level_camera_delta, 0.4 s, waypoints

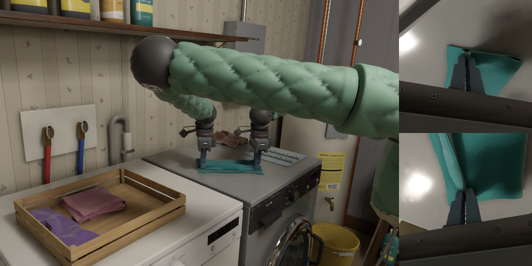R 244 425 1118, 1 100 0, -6 0 100, 4. L 29 426 1109, 0 100 0, -6 0 100, 4. Base. Camera 449, 1 26 97, 100 -4 0

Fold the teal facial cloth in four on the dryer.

R500504500500501501499 L500504500500500500501 B500500500
